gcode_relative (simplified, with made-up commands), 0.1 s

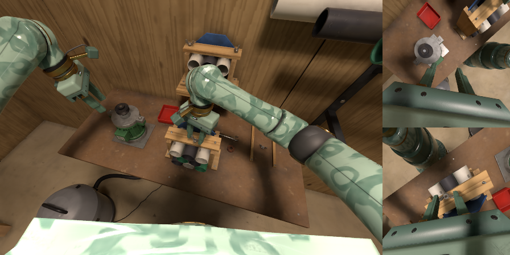R 400 5 213, -15 8 -99, 53 85 -2, 34. L 458 315 303, 9 -24 -97, -93 -37 0, 47. Base. Head 3 54. Camera 115 4 663, 59 3 -81, 5 -100 0

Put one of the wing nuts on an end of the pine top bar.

T1 G91 G1 X11.4 Y20.0 Z-0.1 A-1.4 B-1.6 C-4.5 S0.0
